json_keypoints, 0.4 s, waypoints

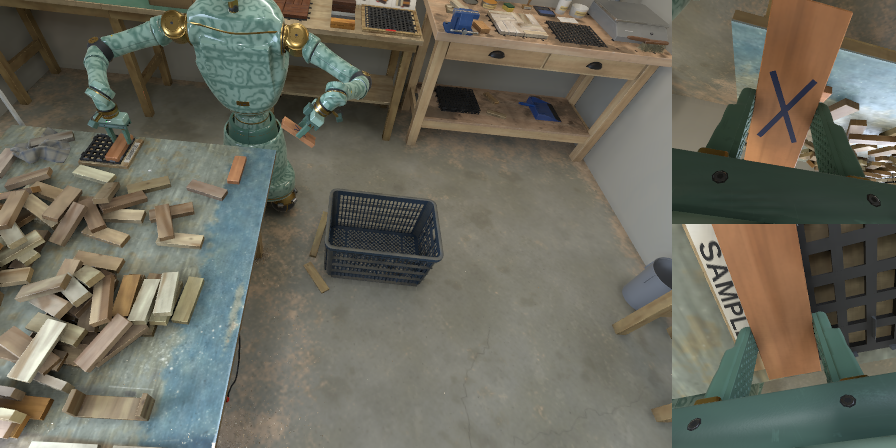R 474 -426 780, 0 0 -100, -2 -100 0, 46. L 489 289 919, -1 -59 -81, 100 0 -1, 46. Base. Camera 1624 370 1788, -62 6 -78, -2 100 10
{"right": {"points": [473.7, -425.8, 900.1, 474.4, -393.3, 779.9, 472.8, -459.4, 780.2]}, "left": {"points": [489.5, 359.7, 1016.7, 521.6, 289.2, 919.2, 455.4, 289.3, 919.8]}, "base": [0.0, 0.0, 0.000]}

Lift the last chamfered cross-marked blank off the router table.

{"right": {"points": [473.9, -425.8, 898.4, 474.6, -398.2, 778.3, 473.2, -454.3, 778.5]}, "left": {"points": [489.5, 359.7, 1016.9, 516.6, 289.3, 919.4, 460.5, 289.4, 920.0]}}
